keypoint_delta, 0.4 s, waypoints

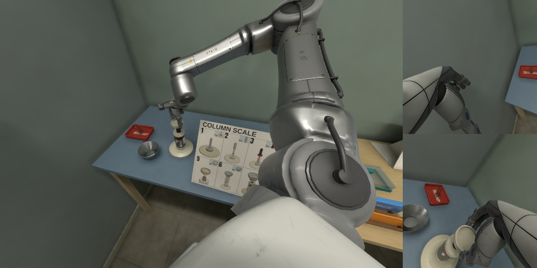R -115 407 505, 0 100 0, -43 0 90, 51, tips 13 15 134, 27 81 135, 7 81 135, -11 46 60. L -532 140 240, 0 100 0, 64 0 -77, 104, tips 9 10 133, 25 -112 135, 6 -113 135, -11 -113 131. Base. Head -39 44. Camera 613, 0 70 72, 100 0 0

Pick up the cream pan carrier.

R499508504493499514507499486t506551482i497473493m499475491r500500500 L500500500 B500500500
